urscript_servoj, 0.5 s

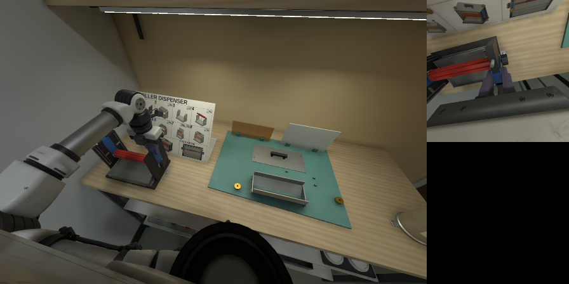R joints -102 99 84 107 80 93 -6, 560 351 157, 0 0 -100, 0 -100 0, 17. Torso joints 672. Base. Head 14 46. Camera 248 19 605, 67 17 -72, 24 -97 0
servoj([-1.7827, 1.7271, 1.4579, 1.8741, 1.3885, 1.6303, -0.1034])
rq_move(215)
set_torso([0.672])
set_base([0.000, 0.000, 0.0000])
set_head([0.2434, 0.8041])

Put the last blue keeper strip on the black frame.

servoj([-1.7833, 1.7263, 1.4589, 1.8751, 1.3893, 1.6295, -0.1037])
rq_move(185)
